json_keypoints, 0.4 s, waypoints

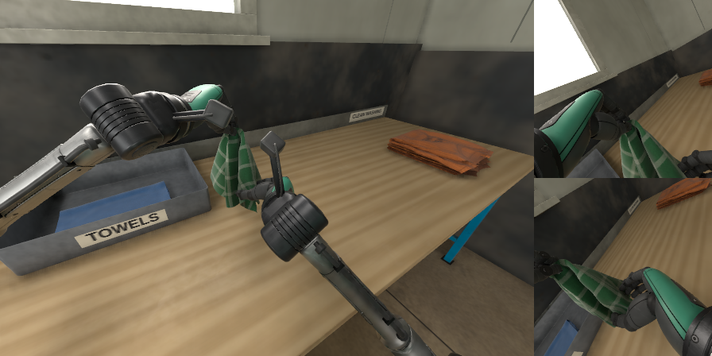R 560 34 180, 59 69 -41, 71 -69 -15, 45, tips 15 17 124, 21 77 125, 4 77 125, -13 77 122, -28 80 109. L 606 74 306, 62 -30 -72, -73 10 -67, 0, tips 17 -40 125, 20 -54 127, 4 -49 126, -13 -47 122, -27 -49 109. Base. Head 0 20. Camera 187 0 444, 85 0 -53, 0 -100 0
{"right": {"points": [488.7, -49.4, 230.1, 536.5, 56.4, 185.4, 582.7, 11.1, 175.4], "thumb": [14.9, 16.7, 124.4], "index": [20.8, 77.1, 125.3], "middle": [4.2, 77.1, 125.1], "ring": [-12.6, 76.9, 122.0], "little": [-27.6, 79.7, 109.5]}, "left": {"points": [531.1, 110.6, 392.5, 598.5, 75.3, 299.1, 613.1, 73.3, 312.5], "thumb": [17.3, -39.7, 125.1], "index": [19.8, -54.1, 126.7], "middle": [4.4, -49.3, 125.5], "ring": [-12.8, -47.0, 121.8], "little": [-27.2, -48.8, 109.0]}, "base": [0.0, 0.0, 0.000], "head": [0.001, 0.352]}

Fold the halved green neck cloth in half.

{"right": {"points": [488.5, -49.6, 230.3, 545.8, 46.8, 183.6, 572.8, 20.3, 177.7], "thumb": [16.4, 36.2, 121.0], "index": [20.8, 62.0, 123.9], "middle": [4.2, 65.6, 124.2], "ring": [-12.6, 64.1, 122.0], "little": [-27.8, 65.4, 109.5]}, "left": {"thumb": [17.3, -60.0, 117.6], "index": [19.5, -37.9, 120.5], "middle": [4.7, -44.2, 123.1], "ring": [-12.8, -47.2, 121.9], "little": [-27.1, -48.8, 109.0]}, "head": [0.001, 0.354]}
